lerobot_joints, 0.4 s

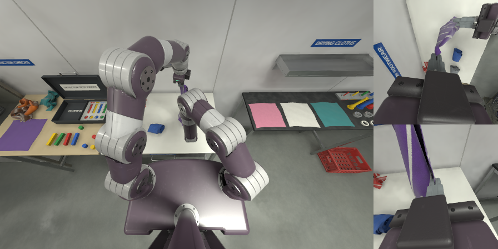R joints -36 54 27 108 36 -82 -1, 508 -30 1082, 97 -3 -25, 0 -99 11, 2. L joints -21 28 3 85 -9 49 -78, 541 31 1281, 29 1 -96, -93 24 -28, 2. Torso joints 903. Base. Head 0 60. Camera 10 1 1762, 50 0 -87, 0 -100 0
{"right_j1.pos": -35.7, "right_j2.pos": 53.8, "right_j3.pos": 26.5, "right_j4.pos": 108.4, "right_j5.pos": 36.4, "right_j6.pos": -82.3, "right_j7.pos": -1.4, "right_grip.pos": 2, "left_j1.pos": -21.2, "left_j2.pos": 28.1, "left_j3.pos": 2.7, "left_j4.pos": 85.4, "left_j5.pos": -8.6, "left_j6.pos": 48.6, "left_j7.pos": -77.9, "left_grip.pos": 2, "t1.pos": 902.7, "forward.pos": 0.0, "left.pos": 0.0, "turn_left.pos": 0.0, "pan.pos": 0.0, "tilt.pos": 60.0}

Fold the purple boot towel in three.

{"right_j1.pos": -33.9, "right_j2.pos": 52.8, "right_j3.pos": 26.9, "right_j4.pos": 110.0, "right_j5.pos": 33.4, "right_j6.pos": -83.4, "right_j7.pos": -4.4, "right_grip.pos": 0, "left_j1.pos": -21.2, "left_j2.pos": 28.2, "left_j3.pos": 2.7, "left_j4.pos": 85.3, "left_j5.pos": -8.6, "left_j6.pos": 48.6, "left_j7.pos": -77.8, "left_grip.pos": 3, "t1.pos": 902.7, "forward.pos": 0.1, "left.pos": 0.0, "turn_left.pos": 0.0, "pan.pos": 0.0, "tilt.pos": 60.0}
